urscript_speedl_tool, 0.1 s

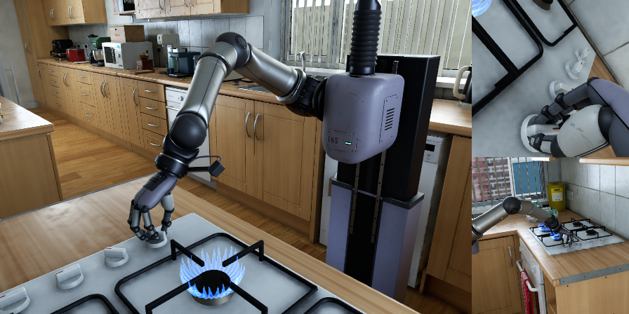R -154 357 574, 1 100 0, -72 1 -69, 12, tips 10 24 104, 18 42 104, 3 55 105, -11 55 102. Camera 1306, -1 34 94, 100 2 0

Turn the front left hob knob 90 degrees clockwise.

speedl(in_tool([-0.002, 0.007, -0.008, -0.01, 0.02, 1.26]), a=5)
rq_move(253)
set_thumb([0.000, 0.000, 0.000])
set_index([0.000, 0.000, 0.000])
set_middle([0.000, 0.000, 0.000])
set_ring([0.000, 0.000, 0.000])
